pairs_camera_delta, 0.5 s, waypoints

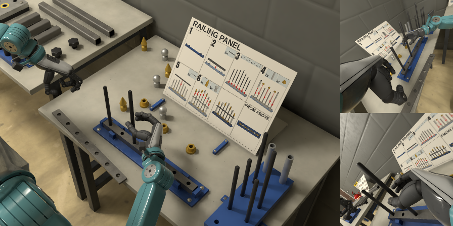R -109 25 1322, -75 -43 51, 67 -51 54, 24, tips 15 27 124, 24 67 126, 6 66 125. L -331 -60 1363, 6 85 53, -98 16 -14, 23, tips 17 -20 107, 16 -74 108, 6 -43 74. Base. Camera 1117, 0 -69 -73

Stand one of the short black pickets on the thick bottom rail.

R: position x=+134 y=+102 z=-98 rotation rx=+0.1 ry=+20.6 rz=+20.3 grip=+1 thumb thumb_x=+0 thumb_y=+0 thumb_z=+0 index index_x=+0 index_y=+0 index_z=+0 middle middle_x=+0 middle_y=+0 middle_z=+0 | L: position x=+0 y=+0 z=+0 grip=-1 thumb thumb_x=+0 thumb_y=+1 thumb_z=+0 index index_x=+0 index_y=+0 index_z=+1 middle middle_x=+0 middle_y=+0 middle_z=+0 | base forward=+0 left=+0 turn_left=+0.0
